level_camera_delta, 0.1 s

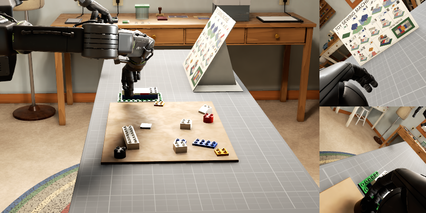R -103 501 1633, 0 100 -1, -33 1 94, 24, tips 13 17 104, 21 54 105, 5 53 105, -8 33 51, -18 33 45. L -232 362 2011, 0 100 0, -95 0 -31, 44, tips 13 -11 104, 20 -67 105, 5 -67 105, -9 -34 55, -18 -32 50. Base. Camera 565, 0 32 95, 100 0 0

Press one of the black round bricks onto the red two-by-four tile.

R537471550501515500485t502527491i498486495m499485493r500500499l500500499 L500500500500500500501t500500500i500500500m500500500r500500500l500500499 B500500500
